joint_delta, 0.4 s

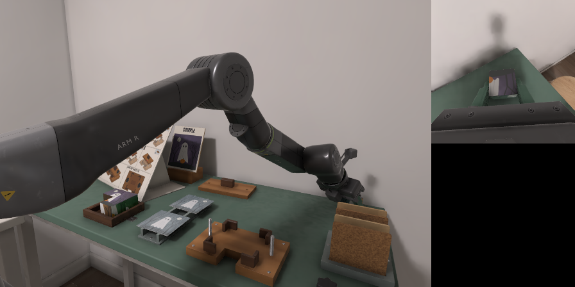R joints 21 79 37 -16 20 21, 854 -388 31, 62 -33 -71, -47 -88 0, 47. Torso joints 470. Base. Camera 12 -379 366, 86 47 -20, 48 -88 1

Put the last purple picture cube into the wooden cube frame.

R497423571662554261490 B500500500
